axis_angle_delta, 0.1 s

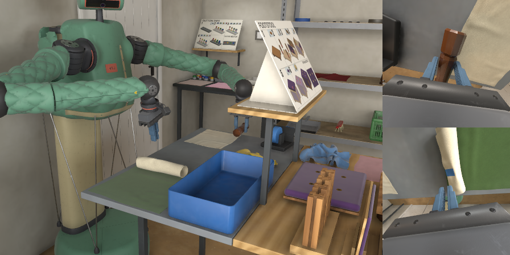R 551 -275 936, 0 22 -98, 0 -98 -22, 8. L 712 259 855, 0 0 -100, -100 -5 0, 40. Base. Camera 1311 -1423 1385, -44 85 -28, 88 47 2

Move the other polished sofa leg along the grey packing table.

right position: -0.6 2.3 0.5; rotation: -0.91 0.02 -0.42 1.2; gripper: 1.1
left position: -1.0 -0.3 0.9; rotation: 0.00 0.01 1.00 8.0; gripper: 3.4
base: 0.0 0.0 0.0
